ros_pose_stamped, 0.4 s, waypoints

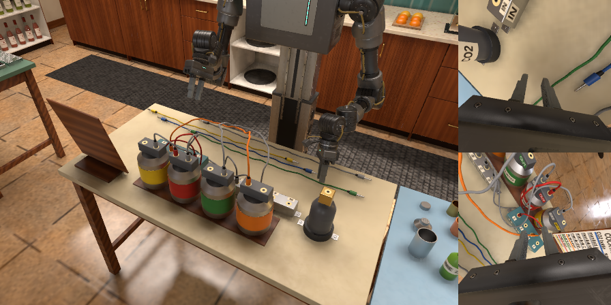R 472 -208 313, 59 11 -80, 78 -31 54, 28. L 394 303 67, 38 10 -92, -83 -39 -39, 28. Base. Camera 1361 451 935, -67 -38 -63, -50 87 0
right_pose: {position: {x: 0.4715, y: -0.2077, z: 0.3129}, orientation: {x: 0.758, y: 0.569, z: 0.286, w: 0.140}}
right_gripper: {position: 0.0284}
left_pose: {position: {x: 0.3936, y: 0.3030, z: 0.0670}, orientation: {x: -0.824, y: 0.530, z: -0.135, w: 0.147}}
left_gripper: {position: 0.0285}
base: {forward: 0.0000, left: 0.0000, turn_left: 0.000}

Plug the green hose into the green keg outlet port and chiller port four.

right_pose: {position: {x: 0.4120, y: -0.2648, z: 0.2329}, orientation: {x: 0.733, y: 0.647, z: 0.149, w: 0.146}}
right_gripper: {position: 0.0574}
left_pose: {position: {x: 0.3775, y: 0.3514, z: 0.0770}, orientation: {x: -0.789, y: 0.593, z: -0.017, w: 0.163}}
left_gripper: {position: 0.0575}
base: {forward: -0.0005, left: 0.0000, turn_left: -0.001}
